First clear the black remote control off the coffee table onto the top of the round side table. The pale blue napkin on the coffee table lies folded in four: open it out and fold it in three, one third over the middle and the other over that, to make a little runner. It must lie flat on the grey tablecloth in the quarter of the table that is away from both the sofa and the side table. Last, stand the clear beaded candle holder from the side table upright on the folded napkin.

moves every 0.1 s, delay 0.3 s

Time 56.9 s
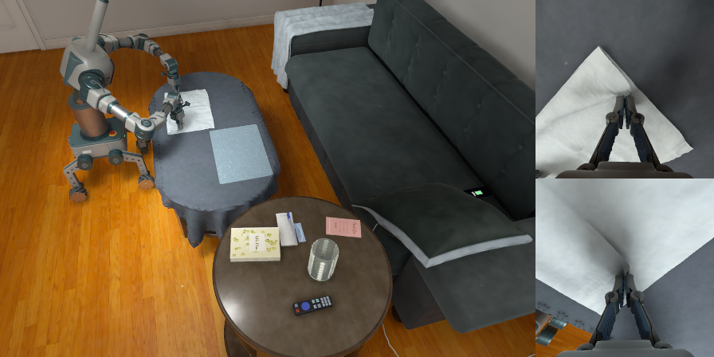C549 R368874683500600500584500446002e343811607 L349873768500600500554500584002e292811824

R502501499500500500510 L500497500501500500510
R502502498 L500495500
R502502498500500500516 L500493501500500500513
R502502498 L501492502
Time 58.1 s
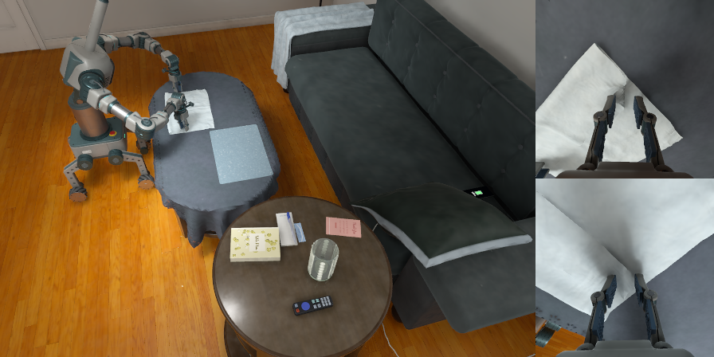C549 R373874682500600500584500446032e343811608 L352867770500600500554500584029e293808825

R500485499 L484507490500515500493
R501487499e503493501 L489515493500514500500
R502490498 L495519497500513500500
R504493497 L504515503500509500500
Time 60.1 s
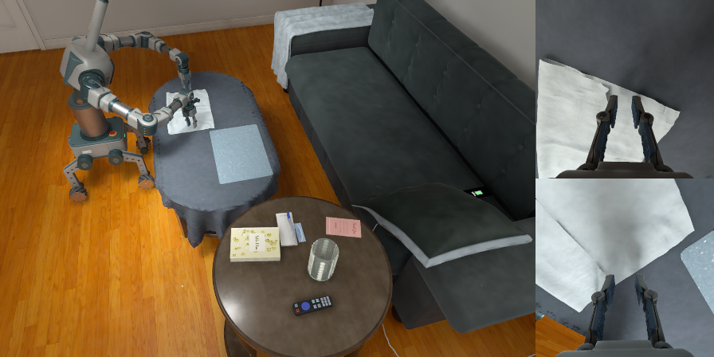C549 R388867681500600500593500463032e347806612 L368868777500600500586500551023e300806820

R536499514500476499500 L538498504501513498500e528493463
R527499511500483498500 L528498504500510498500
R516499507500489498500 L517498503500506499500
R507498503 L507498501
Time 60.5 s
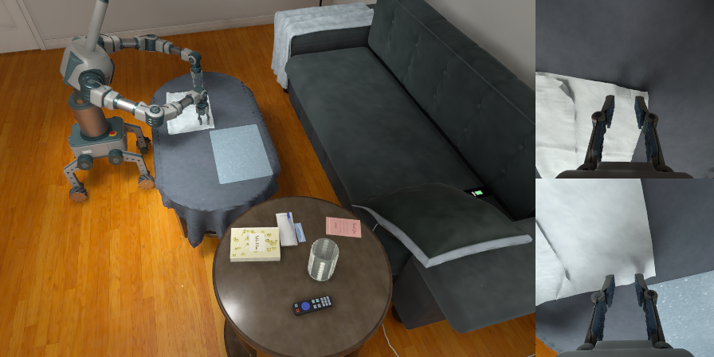C549 R407868687499600500600501502032e353805628 L387868779499600500595501531033e312803807

hold
hold
hold
hold
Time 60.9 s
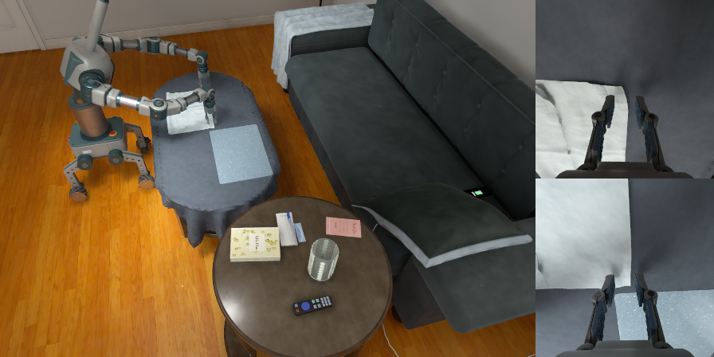C549 R415869691499600500598501521032e355803638 L396868781499600500598501521033e318802797

hold
R498498500
hold
R498498500
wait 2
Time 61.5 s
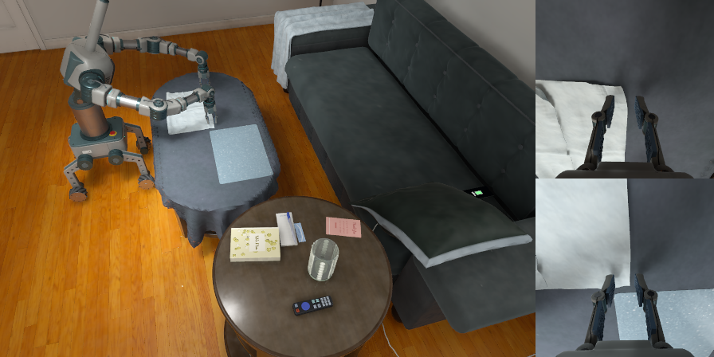C549 R415868691500600500598500521032e355803638 L396868781500600500598500521033e318802798

R498500499 L497500498500498499500
R497502499 L496502495500495499497
R496504499500501500500 L494505492500491500497
R495506498500501500497 L493507490500488501497
R495508498500501500500 L493508490500488500500
R496508498e500503505 L494508491500490500500
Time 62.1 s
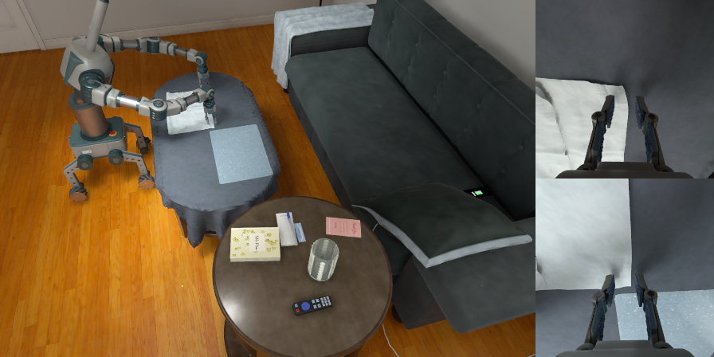C549 R415869691500600500598500521032e355804637 L395869780500600500597500525032e317802798

R498508499500501500500 L496508495500494500500
R499506499 L498507498
R498504500 L498504500
hold
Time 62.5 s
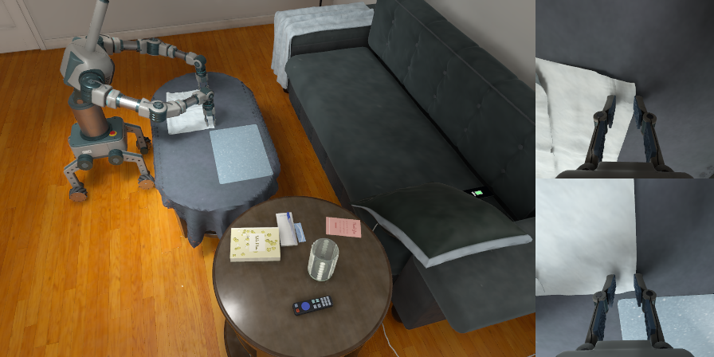C549 R413873690500600500598500519029e354805636 L393873776500600500591500541029e316805798

hold
R499501500 L498501500
R498500500500500500490 L498500500499500501490
R497500499 L497500500499500500490
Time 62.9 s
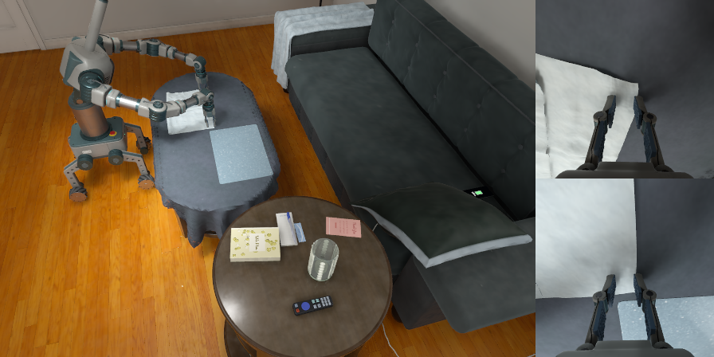C549 R413874690500600500598500519029e354806637 L393874775500600501590500543029e316806797

R496500499500500500490 L496500499500501500490
R496500499 L495500499500501500494
R496500499 L496500499500500500492
R496500499500500501490 L496500499
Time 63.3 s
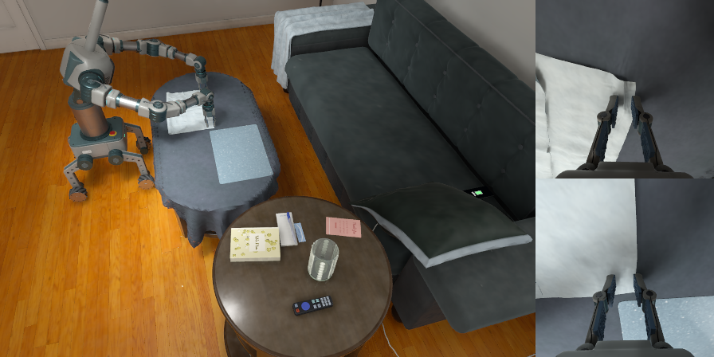C549 R413874690500600500598500518029e354806636 L393874775500600500590500543020e316806798

R496500500500500501490 L496500499500500501495
R496500500500500500492 L496500499
R496500499500500500495 L496500499
R496499499 L496499499
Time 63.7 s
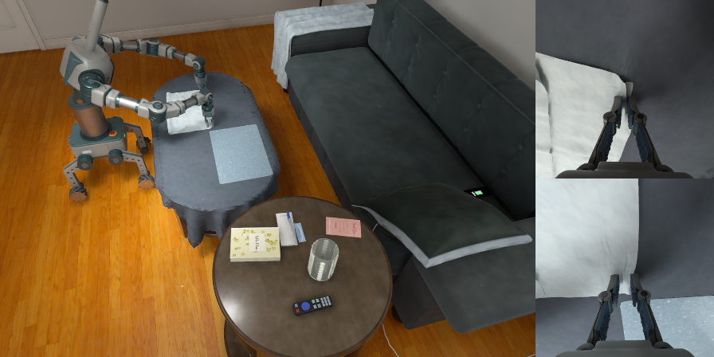C549 R412874689500600500598500518016e354806635 L392874775500600500590500543008e315806799

R496499500 L496498499
R497498500
hold
hold
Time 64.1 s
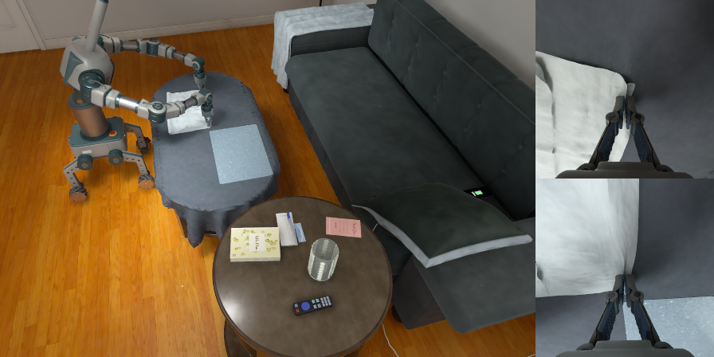C549 R411874689499600500598501518002e354806634 L391874774500600500590500543002e315807800

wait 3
L498499501
hold
L498499500
hold
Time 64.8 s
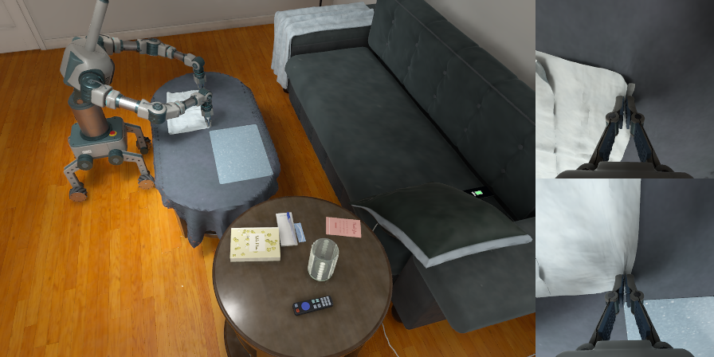C549 R410874689499600500598501518002e354806634 L390874774499600500591501543002e315807800

hold
R496495499 L496494500500501500500
R493489498 L493489499500503500500
R488480497500499499500 L488480498500505499500e496492511
R481473497 L482474498500506500500
R475472494 L475472497500507500500
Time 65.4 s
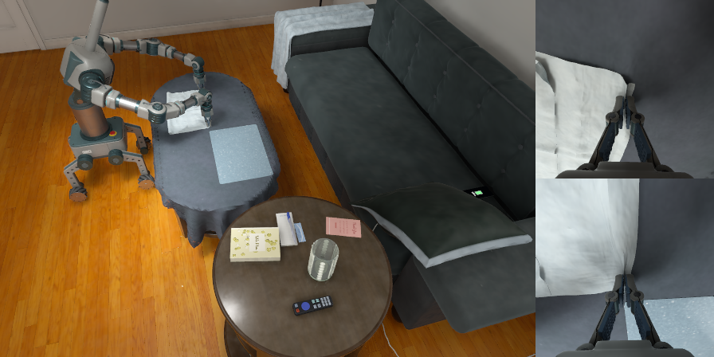C549 R410874689499600500598501518002e353806633 L389874774499600500591500542002e314807801

R470474493500499500500 L471474496500508500500
R466477492e495493477 L468477495500508501500
R465481491500499501500e494493479 L466481495500507502500
R465488491500499501500 L465487494500506501500
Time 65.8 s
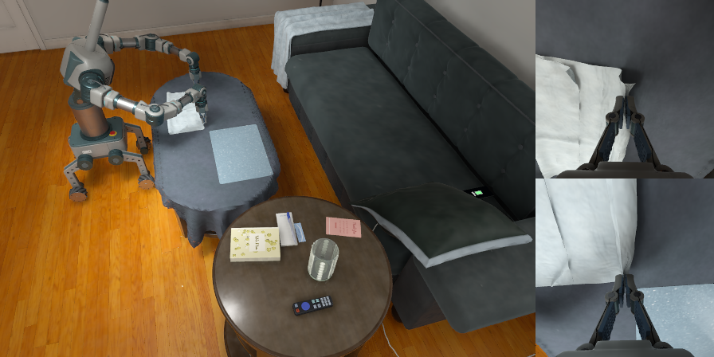C549 R402864687501600500598499519002e352802624 L382864773501600501594499534002e310802810

R465494492500499500500 L466494494500505500500
R465503491500500499500 L467503495500503498500
R467509491501500497500 L469509496501501497500e484505514
R468514492501500496500 L469514495501500496500
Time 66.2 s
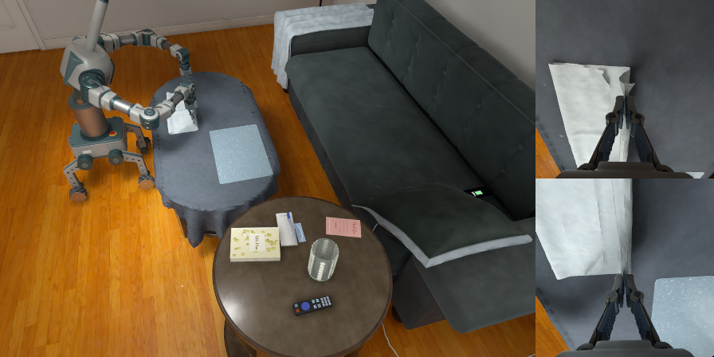C549 R388856684501600500598498521002e349799613 L368856770501600501597499524002e303800819

R469517492501500496500 L469517495501500496500
R469520491501500496500e488508486 L469519495501500495500
R470520491501500495500e489507488 L470520496501500495500
R475518493500500496500 L475518497501500496500
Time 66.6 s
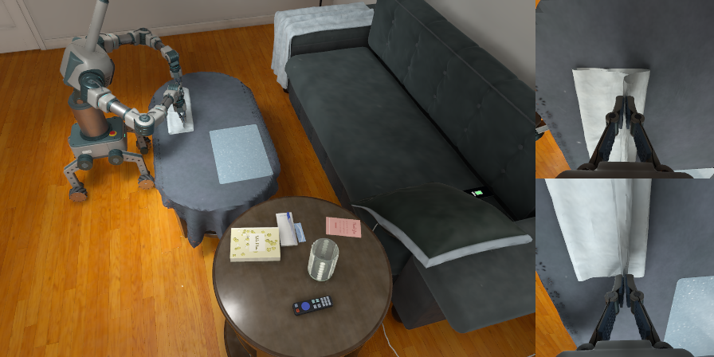C549 R373860681506600502598493521002e344802604 L355860768506600501598493521002e295802825

R480516494500500497500 L480516497501500497500
R486512495500501497500 L486512498501500497500
R490508497500501497500 L490508500501499498500
R495504498 L495504501501499499500
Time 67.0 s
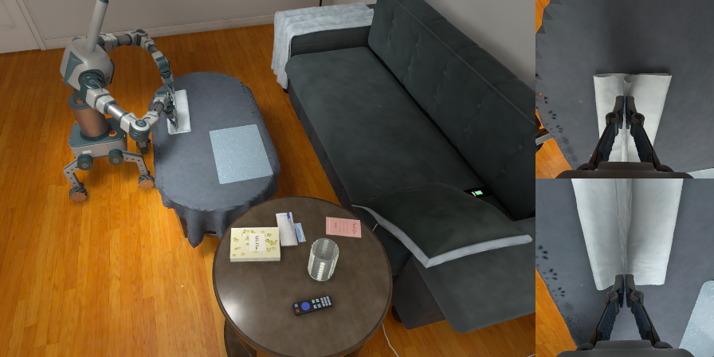C549 R361869678513599504597486521002e339805598 L343868765514599502597486520002e288807829

hold
hold
hold
R501499499499500503507 L500499502500500502510
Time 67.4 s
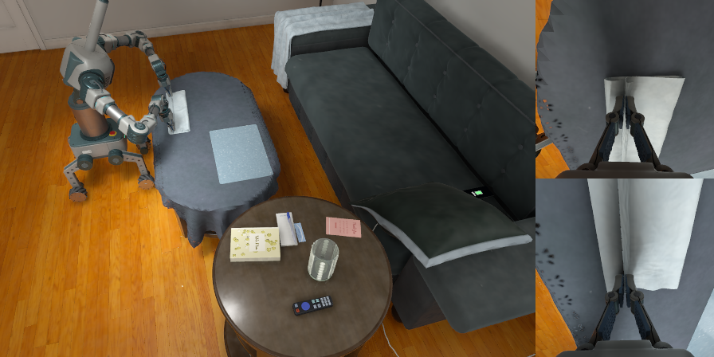C549 R357872677517598504596482521002e337808596 L338872765517599503596483521002e285809830

R502499499499500505514 L501498502500500504522
R502499499498500505500 L503498502500500505500
R500498500498500505518 L502498501499500506525
R496497499499500504500 L498497501499500505500
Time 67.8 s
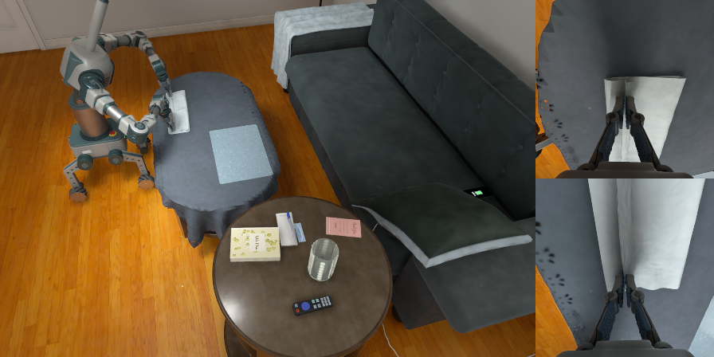C549 R357873677514599504597485521008e337807597 L338872765515599503597485521005e285809829

R492497498499500503518 L494497500500500503509
R490497498499500503500 L490496500500500503500
R488497498499500503500 L488497500499500503500
R486498497500500502500 L485498500
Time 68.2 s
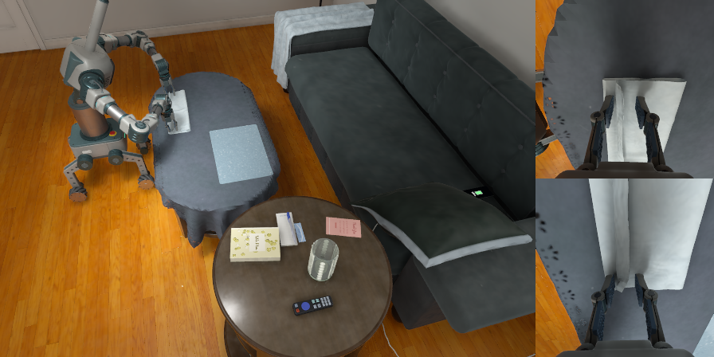C549 R356872676508600502597492521035e338807598 L338872765507600502598493521038e287808829

R486500497500500501500 L482501499500500501500
R488503497 L485504498
R491505498 L490505498
R495498499500500501500 L496498499
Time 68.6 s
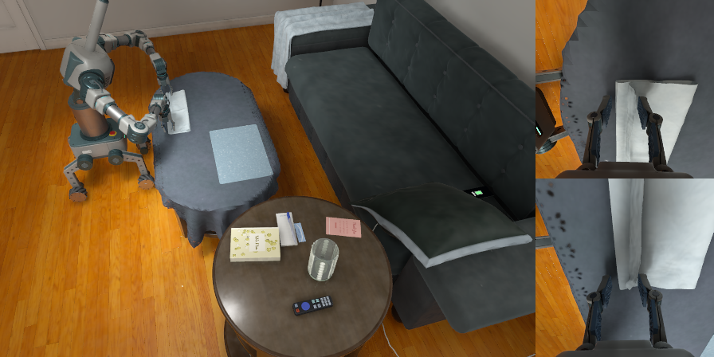C549 R351872675504600501598496521042e337807597 L333871765504600501598496521042e285808830

R500488500 L500488500500500501500
R505477501499500502500 L504477501499500502500e506487501
R506471501 L506471502499500502500
R505474501500500502500 L505475502500500502500
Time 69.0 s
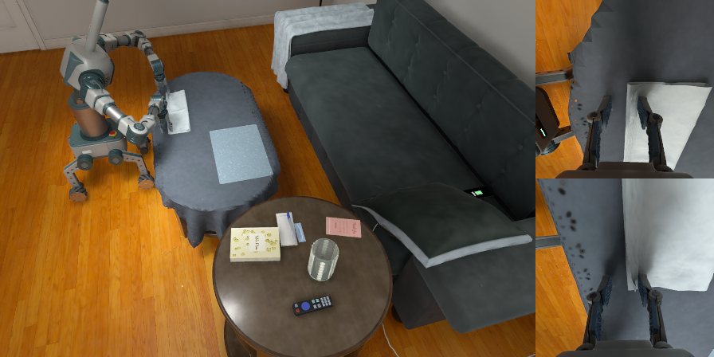C549 R348872675503600501598497521042e336808596 L330872765503600501598496521042e283809831

R503483501 L503483500
R502492501 L502491500500500501500
hold
R499498500
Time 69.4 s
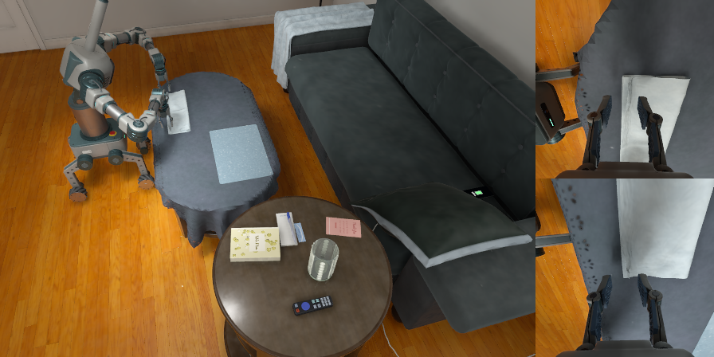C549 R350863675501600500598499521042e338803596 L332862765501600500598499521042e286804831

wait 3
R500499500
L500499500
R500499500
hold
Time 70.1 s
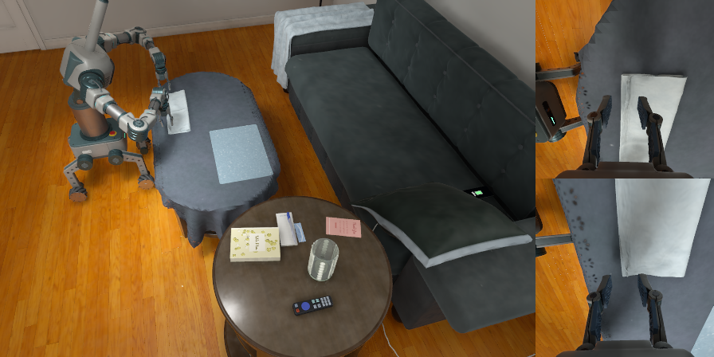C549 R351861675500600500598500521042e338803596 L332861765500600500598500521042e286803831

hold
R499503499 L498503503
R499510497 L497510506
R498519495 L495519508
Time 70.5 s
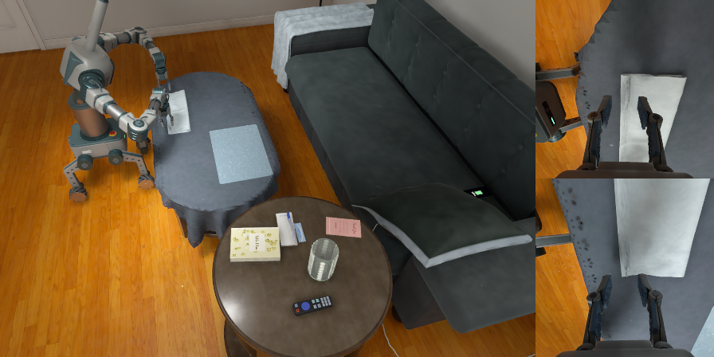C549 R351861675500600500598500521042e338803596 L332861765500600500598500521042e286803831

R496524495e497507499 L492524508
R490519496 L487519503
R486510496 L485511499
R487507497 L487507498
